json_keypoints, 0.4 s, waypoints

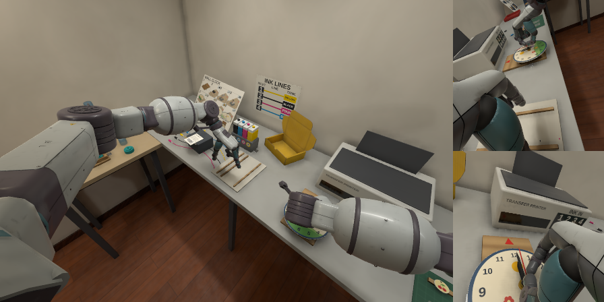R 624 -123 59, 21 4 -98, 62 -78 11, 0, tips 25 47 133, 27 68 136, 9 55 79. L 731 278 102, -13 0 -99, 3 100 0, 76, tips 21 7 153, 21 -123 155, 9 -55 93. Base. Camera 150 33 718, 69 29 -66, 39 -92 0
{"right": {"points": [598.2, -127.2, 176.2, 617.6, -115.1, 57.9, 630.1, -130.6, 60.1], "thumb": [25.2, 47.4, 133.1], "index": [27.3, 68.0, 135.9], "middle": [9.0, 55.3, 79.0]}, "left": {"points": [746.3, 277.8, 221.3, 732.4, 325.9, 102.2, 730.0, 230.1, 102.3], "thumb": [21.1, 7.3, 153.3], "index": [21.0, -123.3, 154.7], "middle": [8.7, -54.5, 92.5]}, "base": [0.0, 0.0, 0.000]}

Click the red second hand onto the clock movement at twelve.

{"right": {"points": [597.6, -126.6, 174.4, 617.0, -114.1, 56.3, 629.6, -129.5, 58.4], "thumb": [26.2, 61.0, 124.9], "index": [30.3, 54.3, 126.7], "middle": [9.0, 55.3, 78.9]}, "left": {"points": [746.6, 278.0, 221.2, 732.7, 326.0, 102.1, 730.3, 230.5, 102.2], "thumb": [21.2, 6.9, 153.2], "index": [20.7, -123.4, 154.5], "middle": [8.7, -55.3, 92.0]}, "base": [-0.1, -0.1, 0.000]}
